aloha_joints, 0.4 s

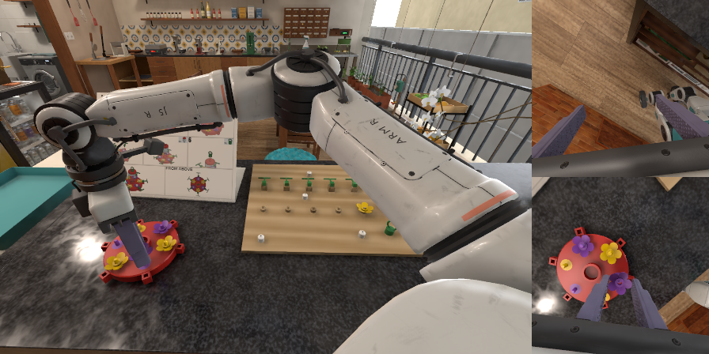R joints 107 14 -106 76 -70 83 -26, 513 -54 72, -1 -1 -100, -100 9 1, 41. L joints 0 128 18 97 131 -100 17, 352 409 278, 0 0 -100, 0 -100 0, 128. Torso joints 370. Base. Head -40 34. Camera 137 -57 437, 63 -53 -56, -65 -76 0
[0.008, 2.241, 0.319, 1.696, 2.287, -1.744, 0.302, 1.00, 1.875, 0.244, -1.856, 1.329, -1.227, 1.457, -0.457, 0.32, 0.370, 0.000, 0.000, 0.000, -0.702, 0.598]

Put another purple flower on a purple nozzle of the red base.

[0.007, 2.240, 0.319, 1.696, 2.287, -1.744, 0.301, 1.00, 1.859, 0.240, -1.862, 1.327, -1.241, 1.433, -0.445, 0.29, 0.370, 0.000, 0.000, 0.000, -0.700, 0.599]
